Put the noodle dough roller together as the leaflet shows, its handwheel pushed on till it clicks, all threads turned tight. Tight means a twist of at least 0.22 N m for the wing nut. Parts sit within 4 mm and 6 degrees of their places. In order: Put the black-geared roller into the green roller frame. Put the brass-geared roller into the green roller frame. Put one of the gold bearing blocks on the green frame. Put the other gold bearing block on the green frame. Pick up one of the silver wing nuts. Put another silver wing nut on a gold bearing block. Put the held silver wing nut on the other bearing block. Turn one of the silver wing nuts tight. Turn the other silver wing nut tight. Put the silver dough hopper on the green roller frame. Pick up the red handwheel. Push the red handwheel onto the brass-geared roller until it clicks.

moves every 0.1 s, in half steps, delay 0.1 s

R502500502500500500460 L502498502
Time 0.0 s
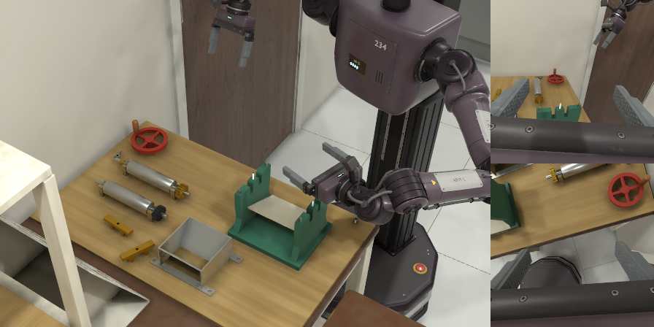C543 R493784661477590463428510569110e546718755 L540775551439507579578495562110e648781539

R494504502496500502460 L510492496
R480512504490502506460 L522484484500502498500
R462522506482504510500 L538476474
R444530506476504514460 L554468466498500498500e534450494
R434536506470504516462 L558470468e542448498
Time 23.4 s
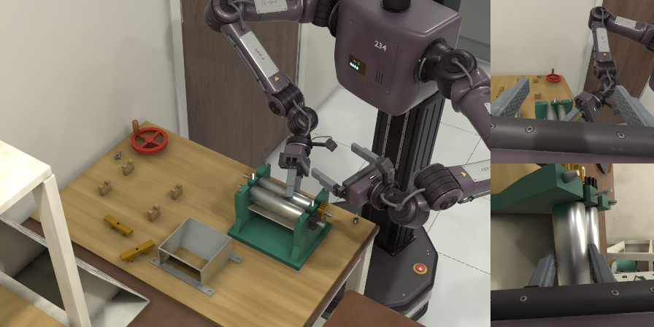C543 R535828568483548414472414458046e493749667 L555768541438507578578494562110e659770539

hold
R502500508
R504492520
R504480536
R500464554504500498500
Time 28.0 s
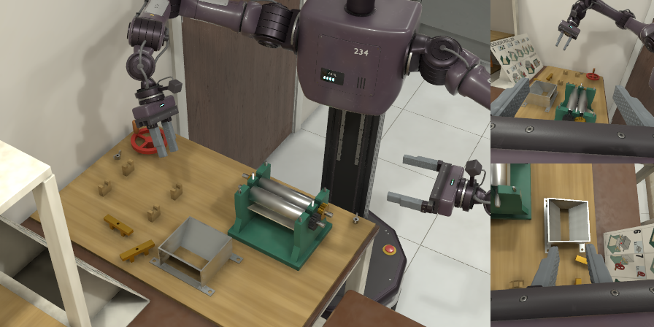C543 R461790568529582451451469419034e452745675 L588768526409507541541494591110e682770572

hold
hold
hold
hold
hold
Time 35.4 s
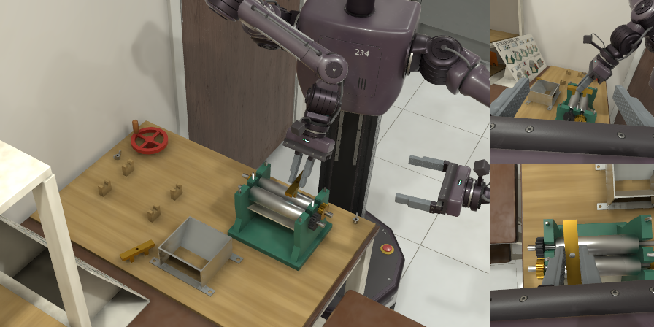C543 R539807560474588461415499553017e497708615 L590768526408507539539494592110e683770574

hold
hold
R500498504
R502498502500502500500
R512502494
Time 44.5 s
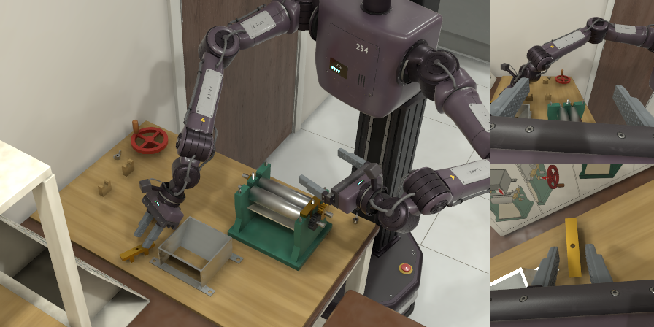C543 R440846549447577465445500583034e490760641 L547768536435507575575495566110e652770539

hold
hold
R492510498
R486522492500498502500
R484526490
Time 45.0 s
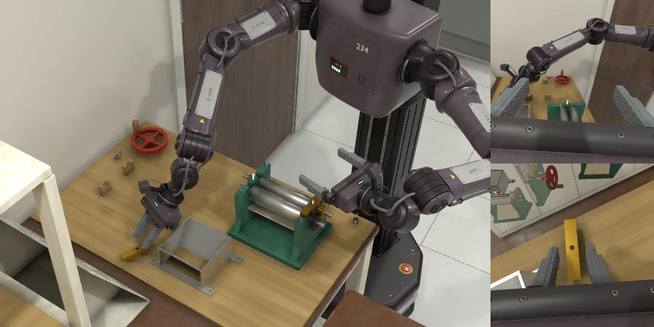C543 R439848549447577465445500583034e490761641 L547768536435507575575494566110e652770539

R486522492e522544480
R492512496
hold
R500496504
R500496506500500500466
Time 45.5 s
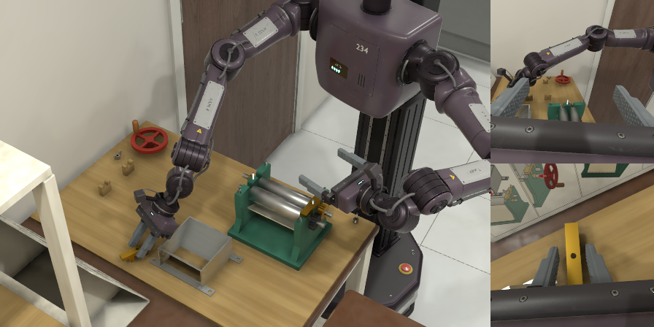C543 R436852546446576464444500583034e493767638 L547768536435507575575494566110e652770539

hold
hold
hold
hold
hold
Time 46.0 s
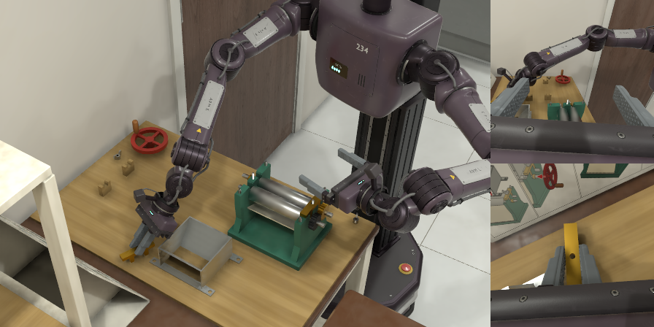C543 R436852547446577464444499583017e493767638 L547768536435507575575494566110e652770539

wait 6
R502476506
R506454510
R520434522498494500500
R540426538498488500500
R554428554500484500500
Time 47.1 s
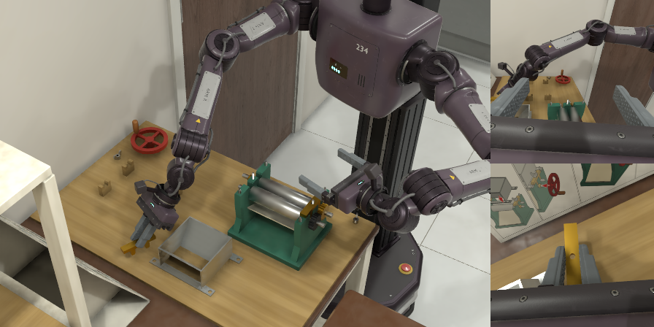C543 R438844548447576463442500582017e489760643 L547768536435507575575494566110e652770539

R568440564500482500500
R576448562500482500500
R580450558500484500500
R586454554500486500500e490462546
R590456550500488498500
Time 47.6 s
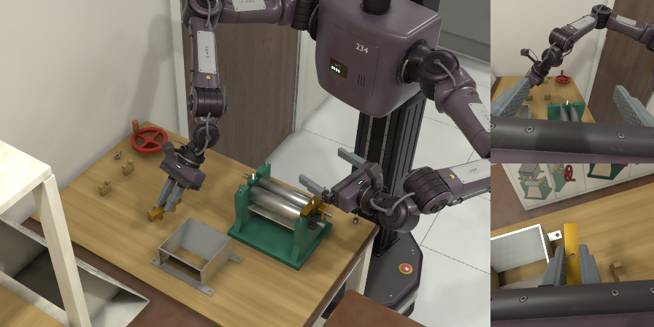C543 R457827564453576455430500572017e478745664 L547768536435507575575494566110e652770539

R592458546502490498500
R592460544502490498500
R594460542500490498500
R596460542500488500500
R592460542502488500500e510468502
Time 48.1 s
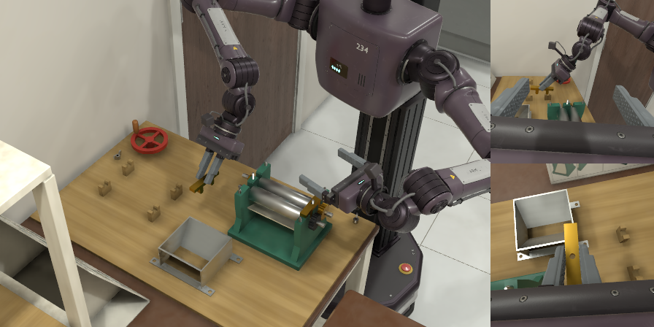C543 R482816576459576450423501564017e478737673 L547768536435507575575494566110e652770539

R586462540502488500500e514466496
R570470532500490500500e512474494
R548480522500494500500
R524490512
R508496506
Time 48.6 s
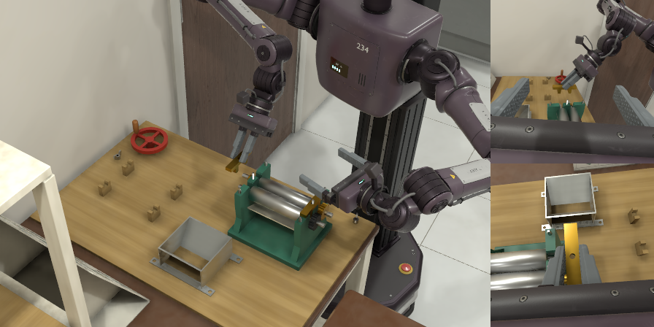C543 R502807584464576447417500556017e481729673 L547768536435507575575495566110e652770539

R502498504500498500500
hold
hold
R514502494
R526508484
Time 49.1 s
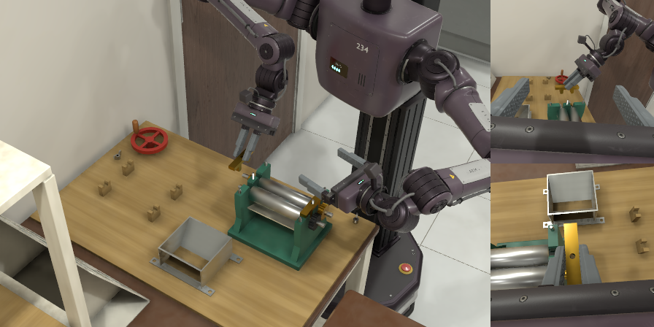C543 R503807585464577447417500555017e481729673 L547768536435507575575494566110e652770539

R534516478
R534524480
R522528490
R508524500
R500514504
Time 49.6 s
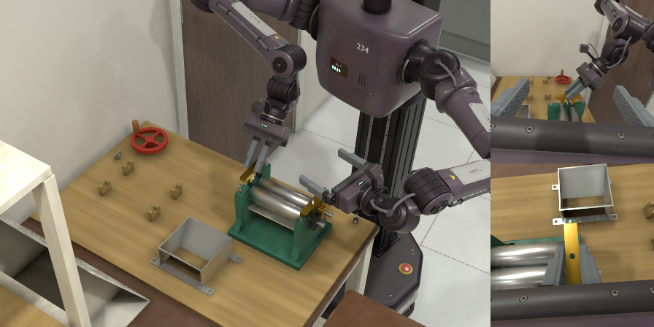C543 R511813579464577447417500555017e484731661 L547768536435507575575494566110e652770539

hold
hold
hold
hold
R502506504
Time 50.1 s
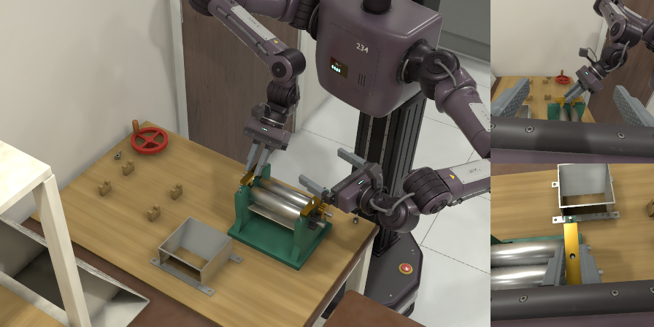C543 R510815579464577447417500555017e484732660 L547768536435507575575494566110e652770539

R500514504
R500516504
R500514502
R502508502
hold
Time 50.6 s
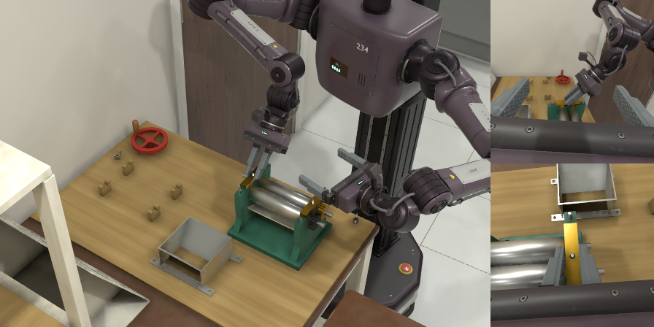C543 R510819580464577447417500555017e483734659 L547768536435507575575494566110e652770539

hold
R500498504
hold
hold
R500498504500500500517
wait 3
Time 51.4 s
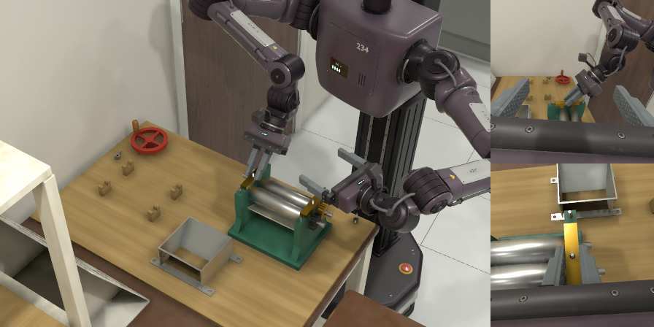C543 R511819580464577447417500555020e483734659 L547768536435507575575494566110e652770539

hold
R500500502
R504492508 L502502508500500496460
R512478518 L504506512500502490460
R508462534500502498500e500474526 L506512518500504480460
R492448550502506492500 L508520524498504472500e492472494
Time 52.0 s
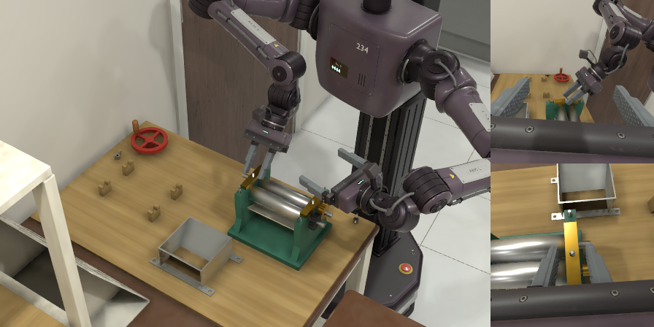C543 R512817581464577447417500555034e484733660 L547769537435509576575492565109e651769539

R464454558504510486504 L510526528498502466460e498470498
R434472556504514482500 L512528530498500464460e502470498
R414490554506516480500 L512532532498500462468e502470496
R408502554506516484500 L512534530498500462500e498470498
R410510558508516492500 L516534528498496462500e504476500
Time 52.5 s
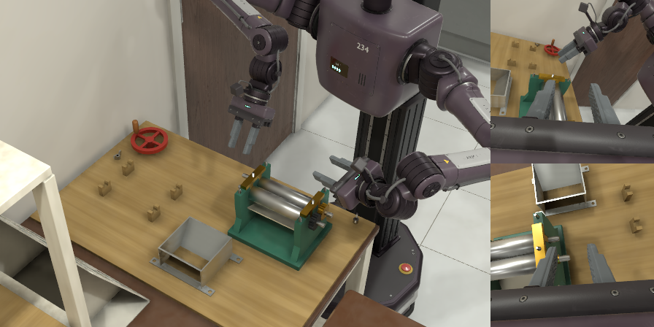C543 R499808595470583453423508564038e478732685 L550776543443529577570469564037e652762538

R414514558508514496500 L518534528496494462500e506476500
R416518560508512498500 L518536530496492464500e508482502
R414522562508512502500 L516536532496490464500e506488502
R414524562508512504500 L518536530494490464500
R416528562508512504500 L518536530494488464500
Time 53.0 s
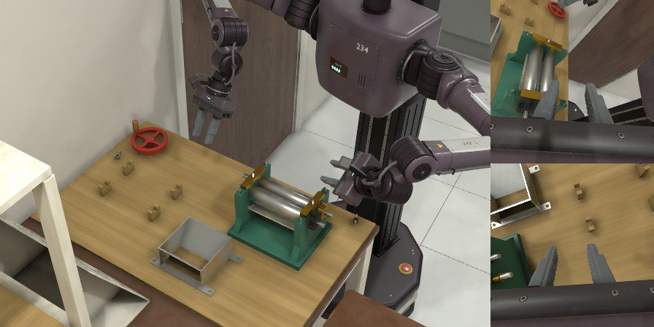C543 R475813611468587463432507573038e477740706 L554786551452550572551449569034e655757540

R416532558508512504500 L518538530494486466500
R416534556508512502500 L520538530494486466500
R418538552506512502500 L522538528492484468500
R418542550506512500500e504514516 L522538528490484468500
R420546546504512498500e502510508 L522538530492482468500
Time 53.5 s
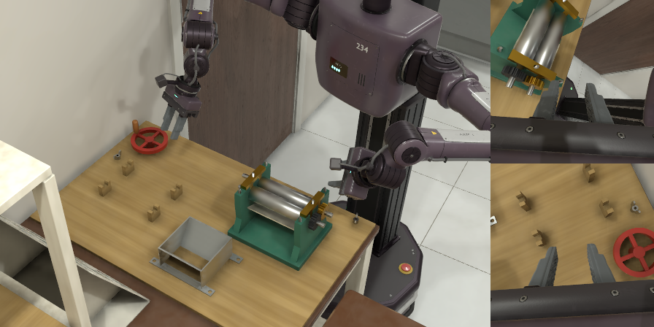C543 R451822626463589473441500581038e479748718 L559797558462568563522441578034e657757540

R420548542502512498500 L522540530492480470500
R422552540504512498500 L522544526490480470500
R422554536504512496500 L522544526488480472500
R424556532502510494500 L522546526488478472500
R428556530500510494500 L524546524488476474500
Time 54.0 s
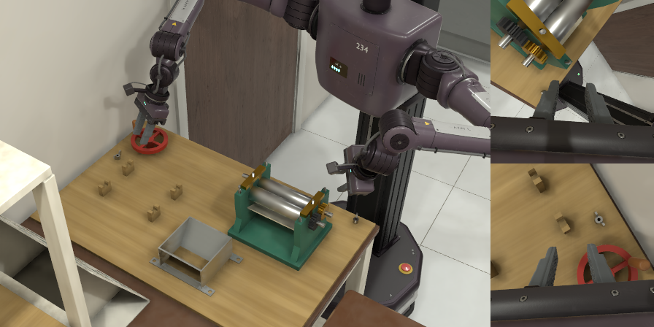C543 R429837638463591481451498587038e478751718 L565809566474583550490447584034e657758540

R440548524500510496500 L524548522488474476500
R458536516500508496500 L524550522486474478500
R476520508 L524550520486474478500
R492506504 L524552518484472480500e482496492
Re498508498 L524554518484472482500e480494492
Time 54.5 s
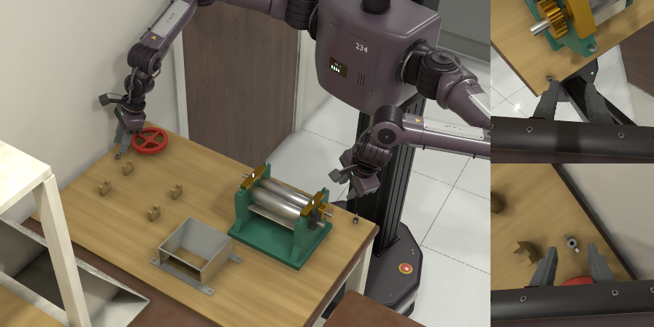C543 R414849643466593484457500590038e476755711 L571823572484593534459463583034e655759539

L522552518484472484500e472494488
Re498504494 L524554516482472484500e466500486
L524556514480470484500e456498484
L522556512480470486500e450500484
L520552510482472490500e446494488
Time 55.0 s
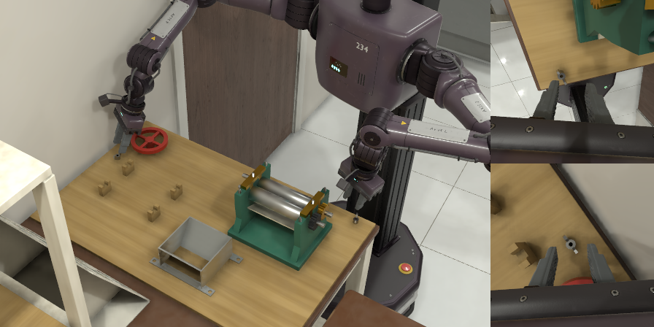C543 R414849643466593484457500590038e476756712 L577839576494599514432485572034e647758537

L518546508484476492500e442494490
L516534506486482492500e446494490
Re498502494 L510520504492490496500e464498496
L506508502496496500500
hold
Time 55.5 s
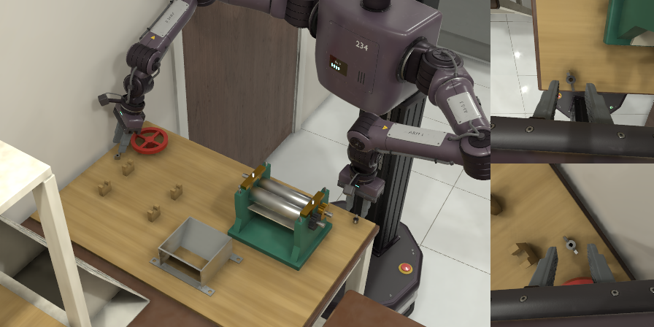C543 R413849643466593484457500590038e476755712 L581850578500600500419500558034e634757534

L502496500500500500500
hold
hold
hold
R502498500
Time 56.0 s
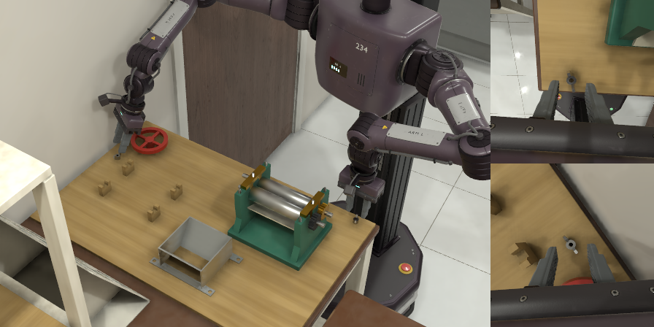C543 R414849643466593484457500590038e476755712 L581850578500600500419500558034e634757534

R504498498 L504500498
R504498496
hold
L502500500
hold
R502500500500502500500 L502502500
R498510498500508500500 L502516500500496500500
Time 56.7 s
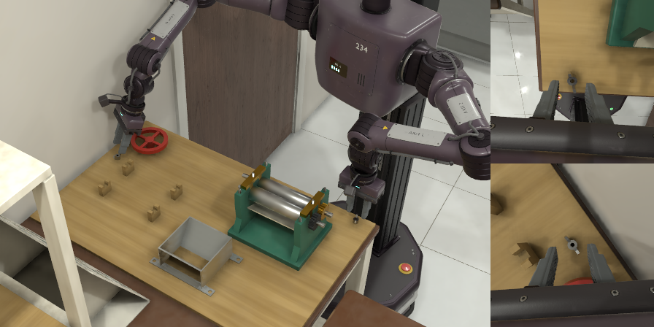C543 R414849643466593484457500590038e476755712 L581850578500600500419500558034e635757534

R494520496500512500500 L502528500500492500500
R490532496500510500500 L502534500
R488534494 L502532500
R494522498 L504520502
L502506502
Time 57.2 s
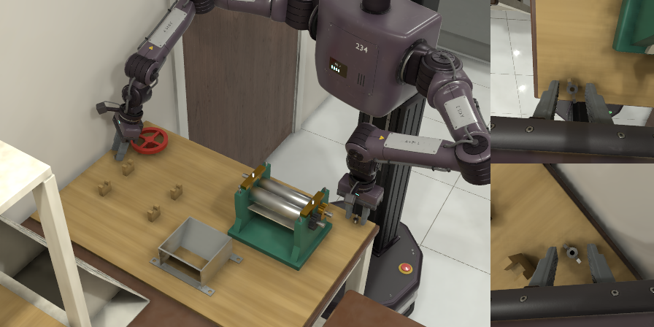C543 R411856642465593486464500593038e474758706 L581857578501600500417501555034e633761534

R502496502
R502496500500500500462 L502498500500500502466
hold
R502498500
hold
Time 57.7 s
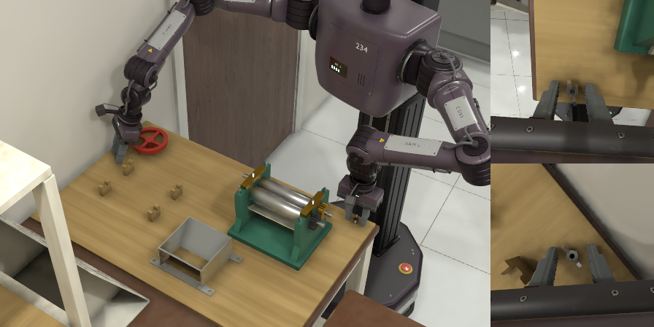C543 R411857642465593486463500593038e474758706 L581858578500600500417500555034e634761534

hold
hold
hold
hold
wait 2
R504478500 L502482502
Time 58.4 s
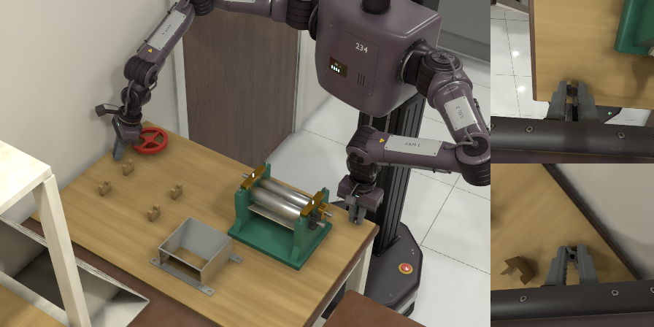C543 R411857642466593486463500593013e474758706 L581858578500600500417500555013e634761534

R508458498 L498460502502498498500
R526444486500498502500e498492502 L486440506506494496500e486464498
R548440472500496504500e504478510 L472426510510490494500e466442502
R566450460500496506500e502476504 L458420512512482492500e454420506
R578462452500494506500 L450418514512476492500e456410510
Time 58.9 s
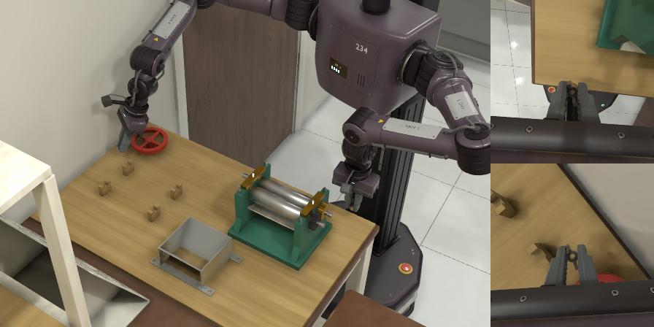C543 R418844637463592485462500592013e475755709 L576843579503600505413500550013e631753534

R584468448500492506500 L454414512510472498500e480432514
R584464448500492504500 L460408506504472504500e500442516
R584458446498490502500 L466406504500472506500e508440518
R582456446498490500500 L468408500498470508500e510446520
R580454446498490498500 L464416488498468506500e510446522
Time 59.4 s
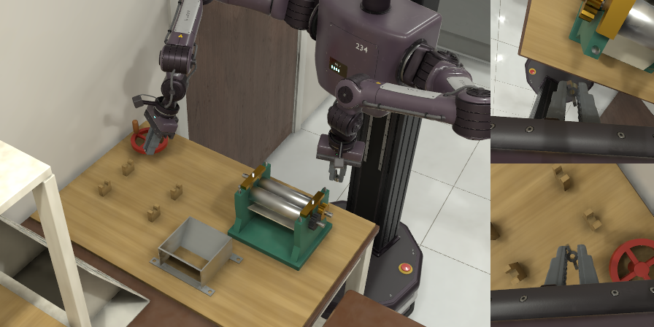C543 R440835623461590482455499589013e475751707 L564819581499599510403497525013e627733538

R578454446496488498500 L462428472496468504500e502450524
R576452448496488498500 L458450450494468502500e490454524
R576450448496488496500 L458474434492468498500e478466518
R578450446496486494500 L462500422492470494500e464486508
R578450446496486496500 L468516422492476494500e458500502
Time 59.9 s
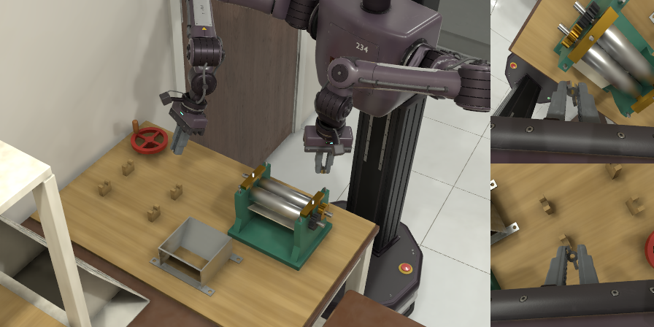C543 R461822608466590474445503583013e474744698 L553805569496600504400496494013e627720544

R578450446496486496500 L478520436494484494500
R580450446496486496500e510464448 L488518456494490496500
R582454448498484496500e516454444 L496510480
R584460450500482498500e518460442
R588468452502480498500e520468436 L502498502500500500500
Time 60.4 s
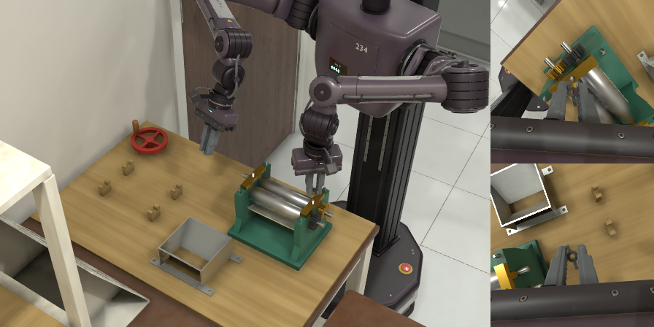C543 R483809592473591467434507574013e477735685 L548809556500600500401500483013e619721544

R590478454504480500500e528460434
R588490458506478502500e534462430
R584502464508478502500e532478430
R568510476508482502500
R546514488506486504500
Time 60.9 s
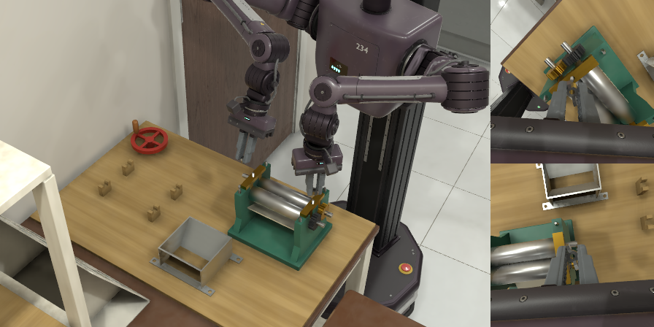C543 R506806581479592468420502560013e484725666 L548809556500600500401500483013e619721544

R522508496502492502500
hold
hold
hold
R502500502
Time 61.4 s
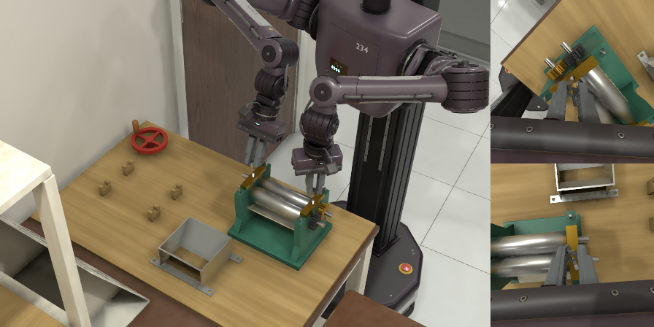C543 R510808579479593469417500556013e487725661 L548809556500600500401500483013e619721544

hold
hold
L500498504
hold
hold
hold
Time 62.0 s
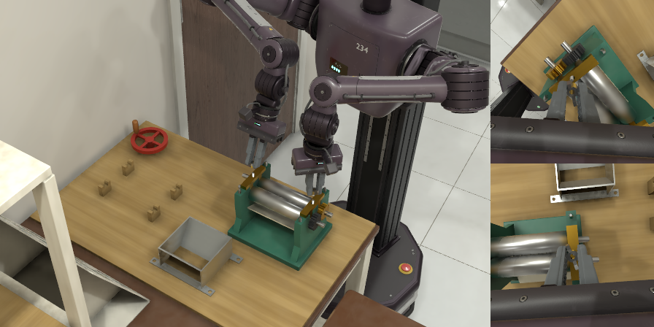C543 R511808579479593469417500556013e487725661 L548809556500600500401500483013e619721544

R500510504500498502500
R500524506
R500530506
R500528504
R500522502
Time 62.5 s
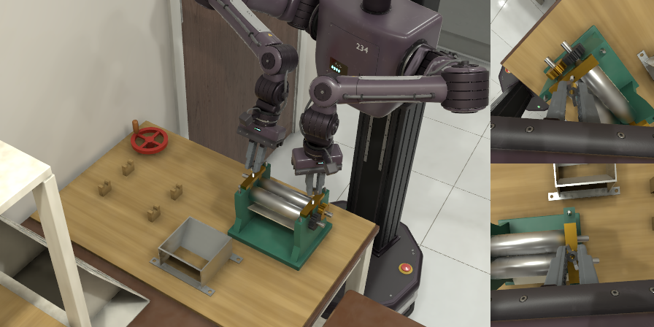C543 R510813580479593469417500556013e486727660 L548809556500600500401500483013e619721544

R502514502
R500508502
hold
hold
hold
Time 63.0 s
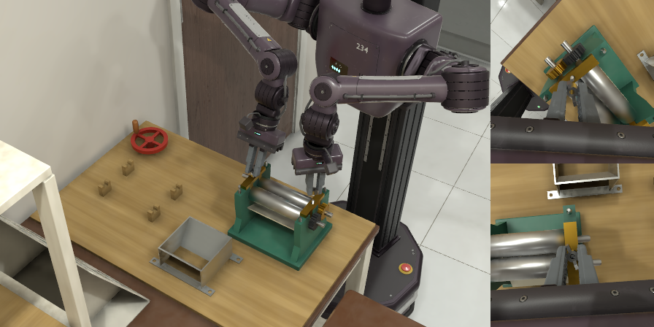C543 R511816580479593469417500556013e486729659 L548809556500600500401500483013e619721544

R500502504502500500525
hold
hold
hold
hold
hold
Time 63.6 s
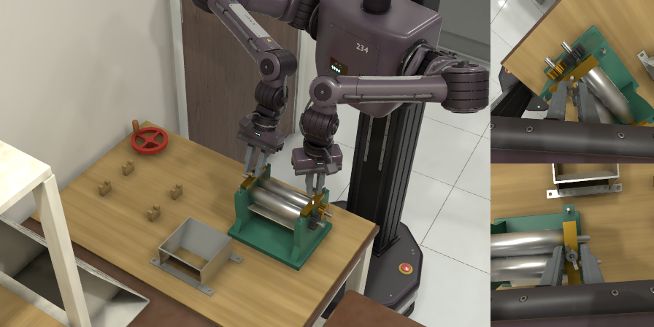C543 R511816580479593469417499556028e486729659 L548809556500600500401500483013e619721544

hold
hold
R504488504
R506474510
R510460516502498500500e510468514
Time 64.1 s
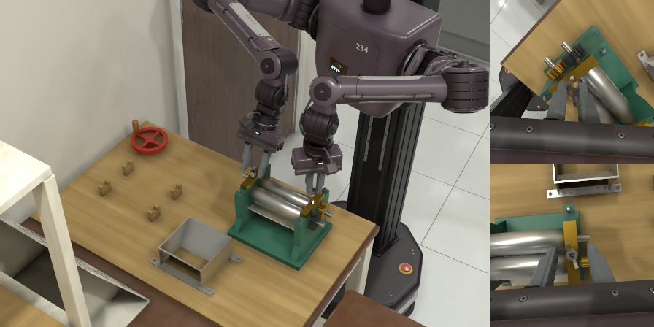C543 R511815580479593469417499556038e486729659 L548809556500600500401500483013e619721544

R512450520506492498500e518450520
R508458514512486494496e516464514
R502480502518480492500
R496498494522478490500
R494500492524480488500
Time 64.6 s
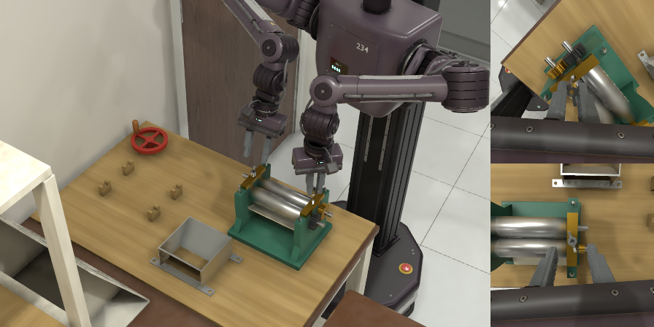C543 R513806583486596477411498545038e489721662 L548809557500600500401500483013e619721544

R498496494524480488500e522494466
R500496496524482488500e532484464
R500498498520486490500
R500498500514490494500
R500500502508494496500
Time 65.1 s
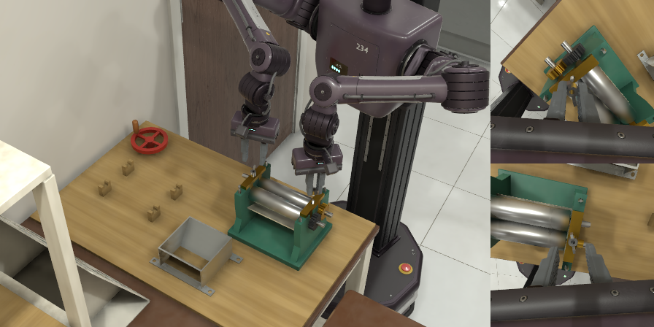C543 R512806581499600497404500529034e495719655 L548809556500600500401500483013e619721544

R498500502
hold
hold
hold
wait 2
R500500504
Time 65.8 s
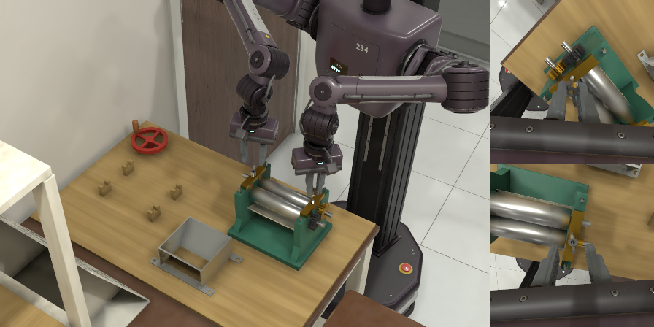C543 R511806580500600500404500528034e496719653 L548809556500600500401500483013e619721544

R500500506
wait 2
R500498502
R500500502 L502500502
R500512502 L502512502
R500526504e500508490 L500524504
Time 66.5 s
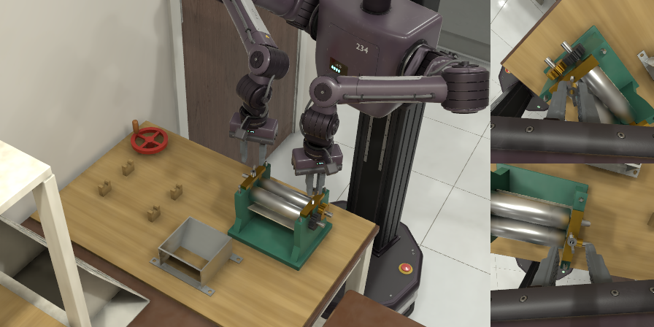C543 R511806581500600500404500528034e496719653 L548809556500600500401500483013e619721544

R500536504 L500528504
R502538502500498500500 L502526504
R502534504 L502522502
R502526502500500500500 L502516502
R500512502
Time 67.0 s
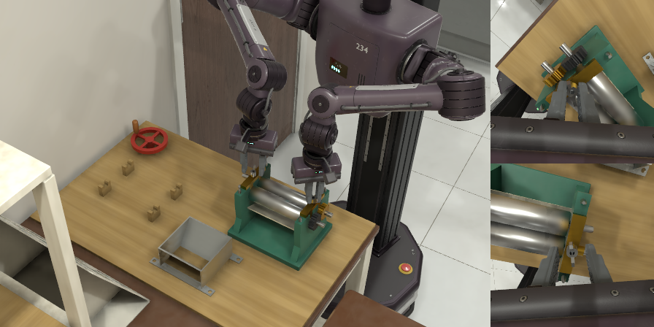C543 R511816581500600500404500527034e495722651 L548817557500600500401500483013e618724543

hold
hold
R500500504500500500466 L500500502
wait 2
R502498502
hold
